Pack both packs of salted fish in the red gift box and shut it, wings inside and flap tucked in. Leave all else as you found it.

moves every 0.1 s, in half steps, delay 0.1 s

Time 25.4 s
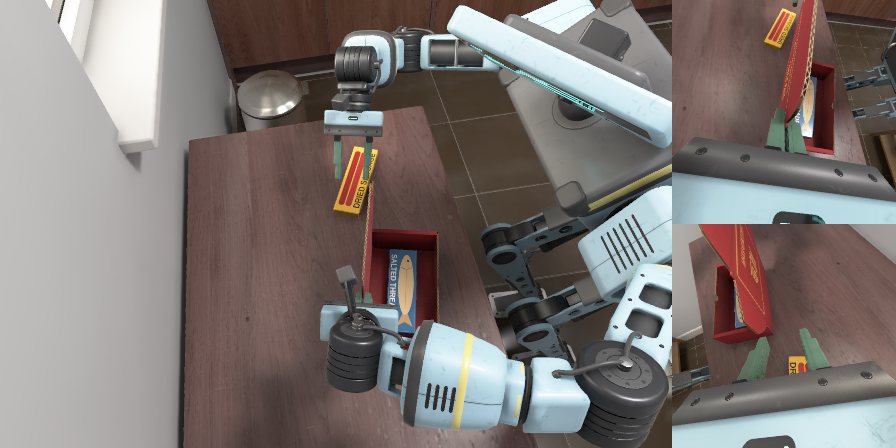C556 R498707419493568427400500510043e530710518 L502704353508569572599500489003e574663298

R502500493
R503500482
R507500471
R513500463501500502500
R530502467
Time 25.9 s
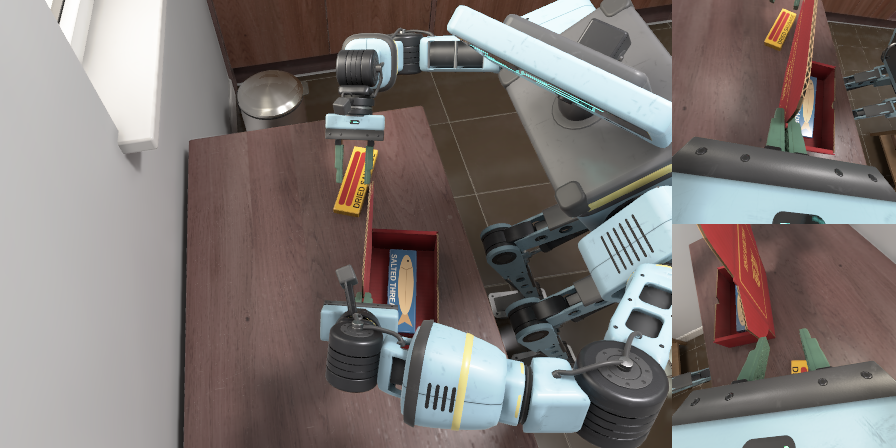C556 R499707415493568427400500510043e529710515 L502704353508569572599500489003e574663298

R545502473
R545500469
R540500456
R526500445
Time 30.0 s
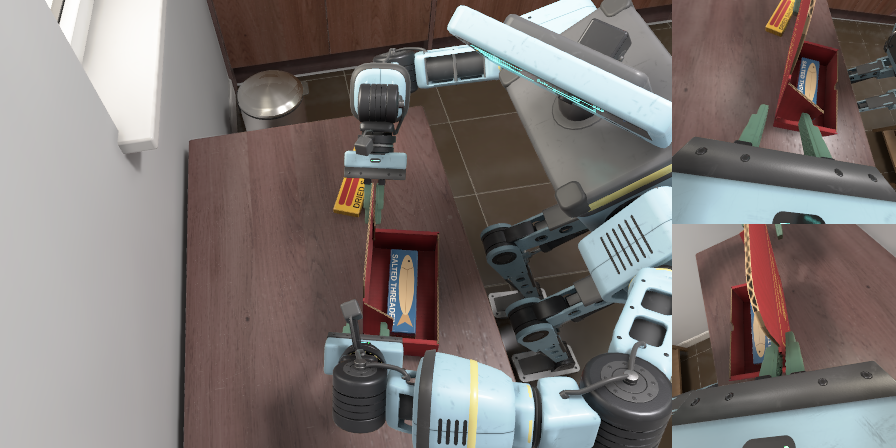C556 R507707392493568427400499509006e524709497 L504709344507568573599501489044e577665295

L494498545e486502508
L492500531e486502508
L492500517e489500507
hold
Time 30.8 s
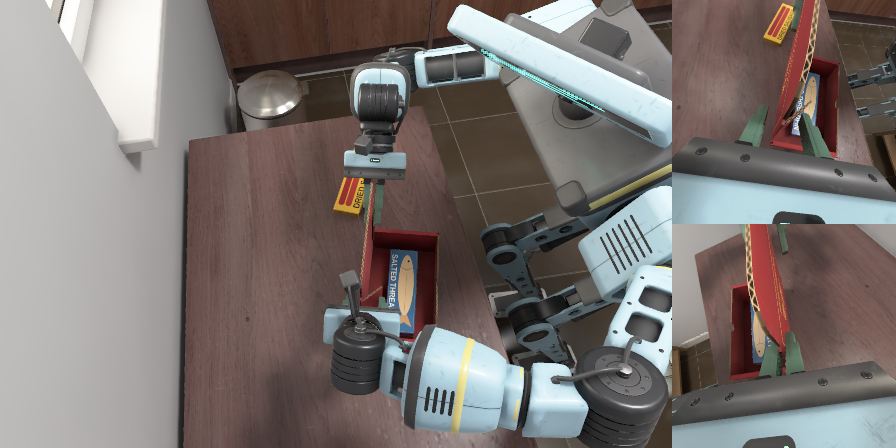C556 R507707392492568427400499510006e524709497 L503709354508568573599501489038e574665297

hold
hold
hold
R498500501500502500517
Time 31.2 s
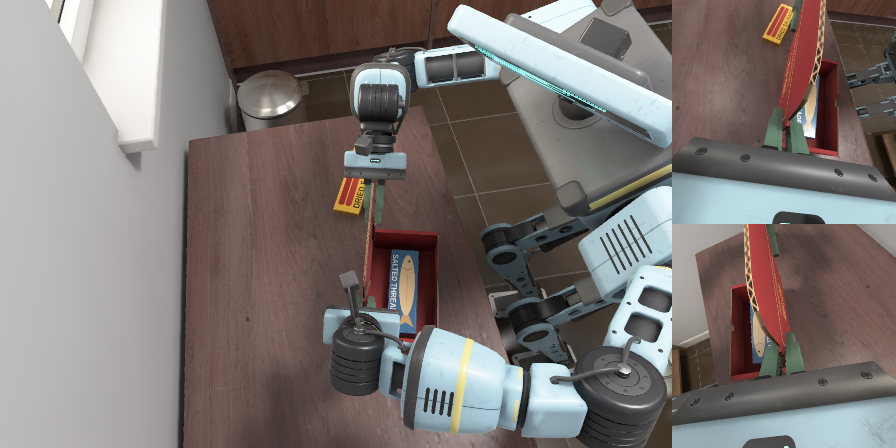C556 R507707392493568427400499509006e524709497 L503709354509568573599501488007e574665297

hold
hold
hold
hold
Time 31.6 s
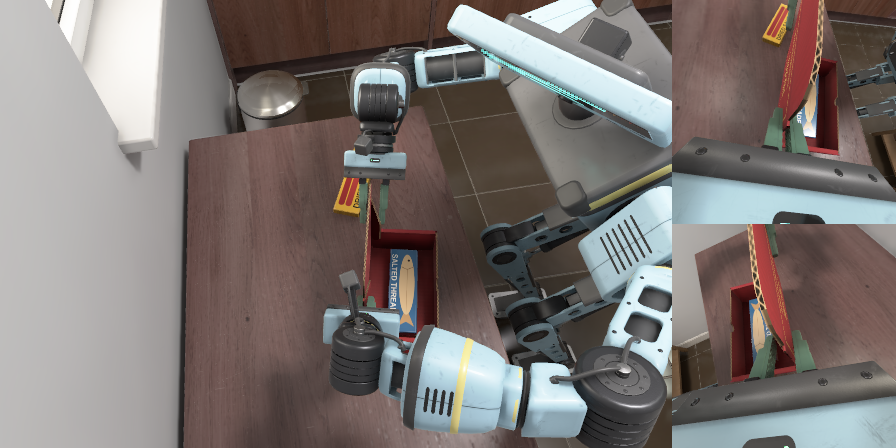C556 R507707392492568427400499509023e524709497 L503709354508568573599501488007e574665297

hold
R500490500
R500478500500500500520
R498456501
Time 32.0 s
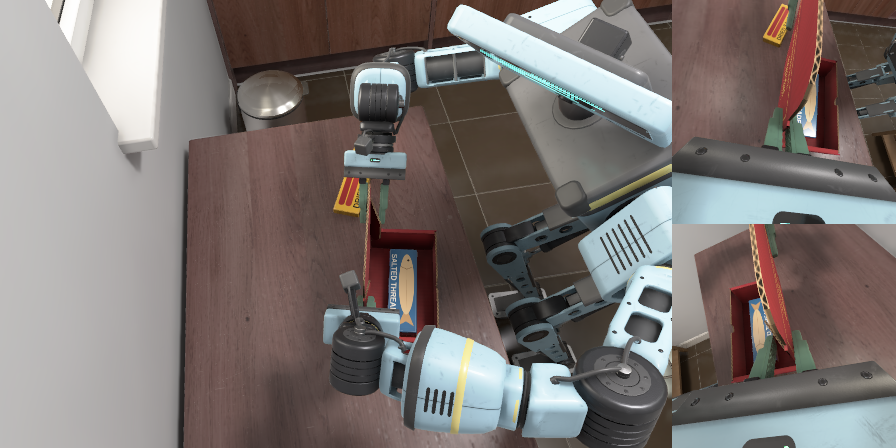C556 R507707392492568427400499509023e523709497 L503709354508568573599501488007e574665297

R498440499501498502500
R497430488
R495428472502500499500
R494426448503500497500
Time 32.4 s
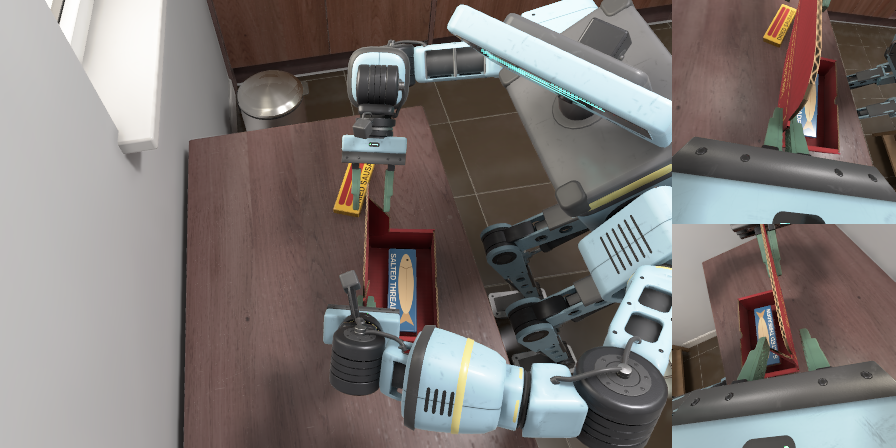C556 R506695391492569428400498508043e522701494 L503709354508568573599501489007e574665297

R493430429505500496500
R485440421506500498500
R473452418504500499500
R455474419
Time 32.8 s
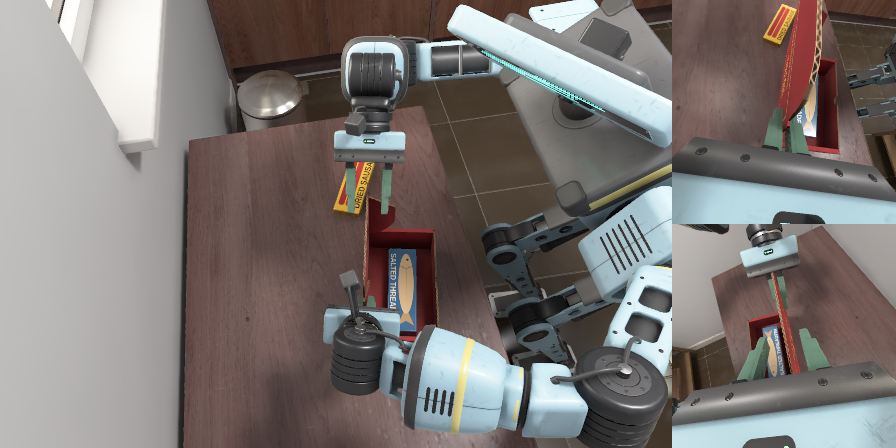C556 R505681379494571430400500508043e521686476 L503709354508568573599501489007e574665297

R443494422
R452516437501502502500
R468530453502502501500
R481532470
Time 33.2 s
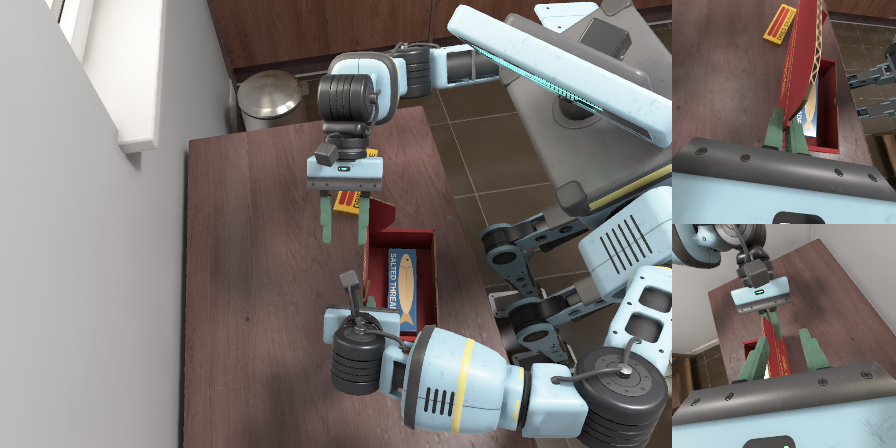C556 R495677361495572431400500508043e526677458 L503709354508568573599501489007e574665297

R491522484
R507512494
R520504497
R534506497
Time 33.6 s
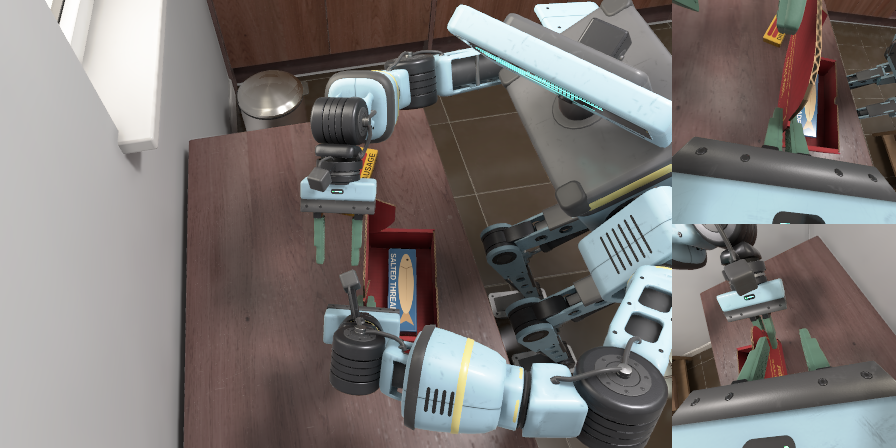C556 R492682356494573432400500508043e527678454 L503709354508568573599501489007e574665297

R546514496
R548528495
R542544495
R528558496
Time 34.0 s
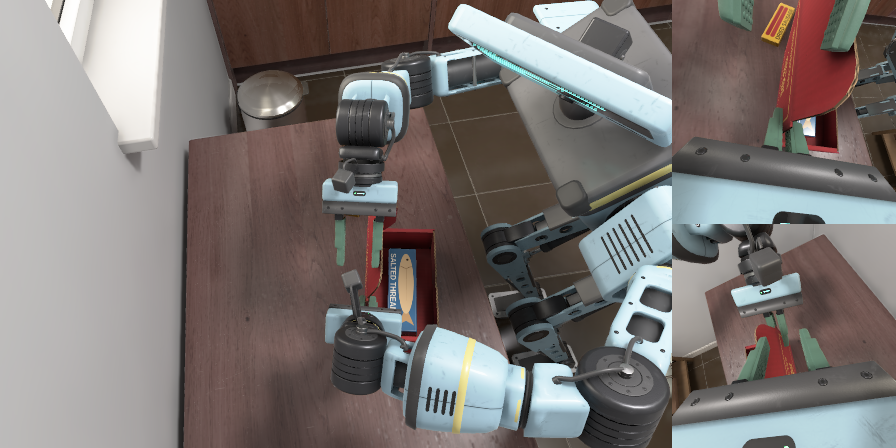C556 R502684356493572431400500509043e526682458 L504709354508568572599501488007e575665297

R512564497
R499554498
R496540499
R496526499
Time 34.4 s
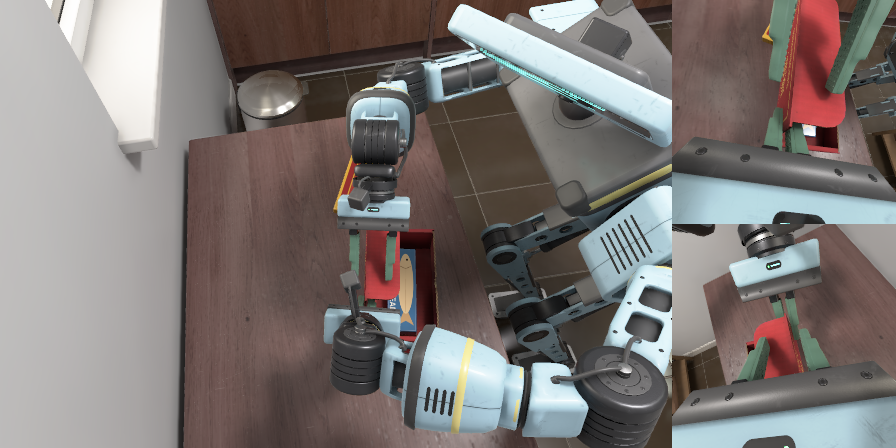C556 R506694355494572431400500509043e524689460 L504709354508568573599501488007e574665297

R496512499
R498490501
R500468500502500501514 L500500500500498500532
R492456500 L505500496
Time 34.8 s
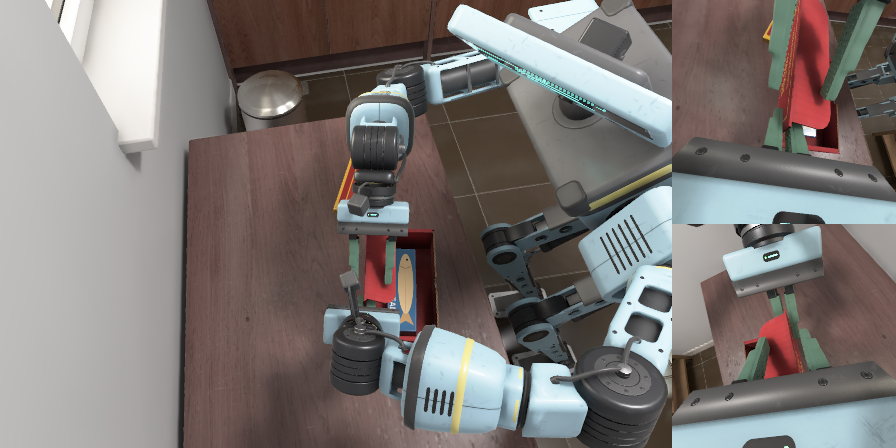C556 R506695355495573431400500508044e524690460 L503709354508568573599501488007e574665297

R484454500 L510500491501498502500
R484464500 L512500482
R488476501 L512500474
R494488502 L503498460
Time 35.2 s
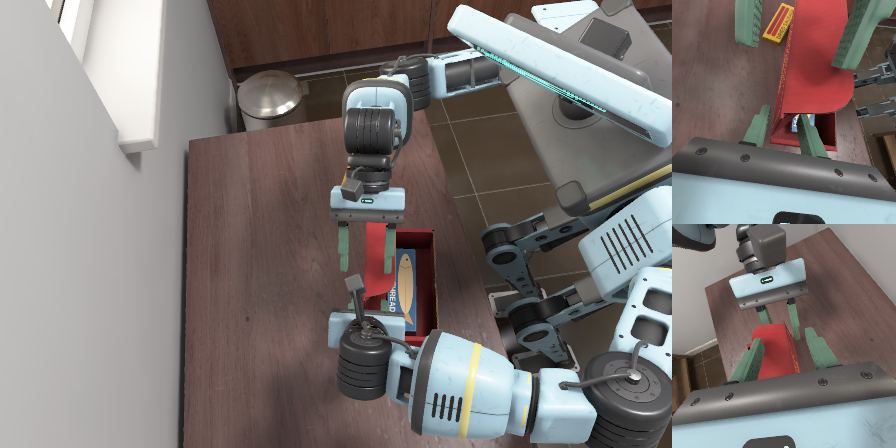C556 R503686355494573432400500508058e526683458 L505709352507568573599501489039e577665295

L493496452
L488496458
L487494468
L491496484
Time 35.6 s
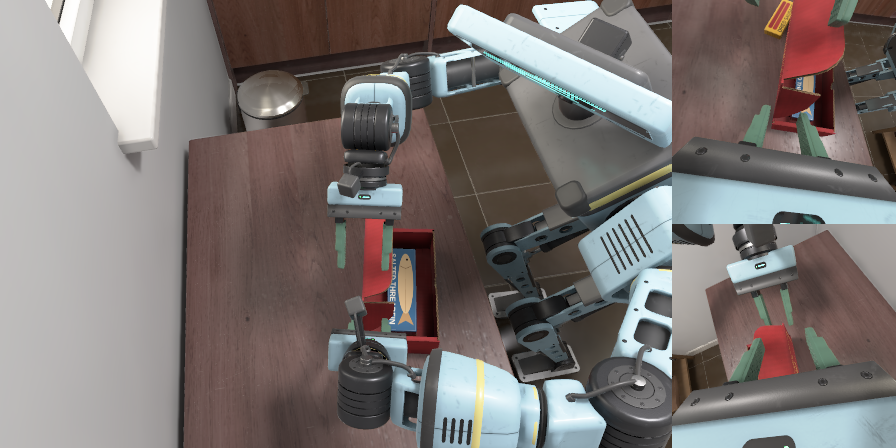C556 R502685355494573432400500508058e526682457 L504708343507568573599502490039e578666294

hold
hold
hold
hold
R506504500 L491506498498498501500
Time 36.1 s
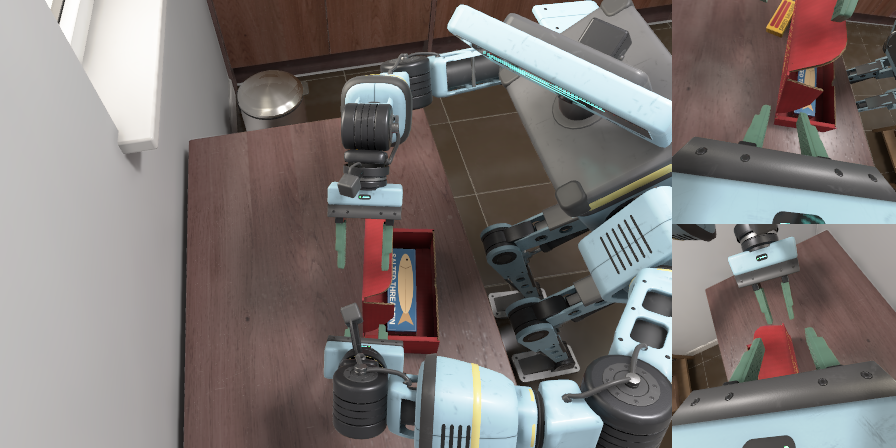C556 R502685355494573432400500508058e526682457 L503707341507568573599501489039e577666295

R515508500 L483512498498498501486
R529514500500498500500 L468522498496498499500
R542522501 L456532500495498497500
R551532498500498500500 L455536504495498497500
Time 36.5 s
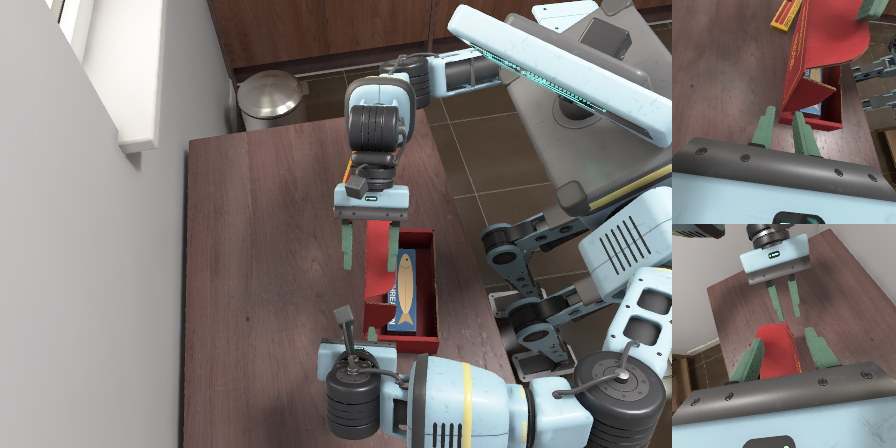C556 R506686355494573432400500508058e525683458 L499710340506569572600501491025e573667297

R557540497 L462538506
R561544496 L471536514
R559548496501498504500 L478538525
R549550497502498508500 L488538541
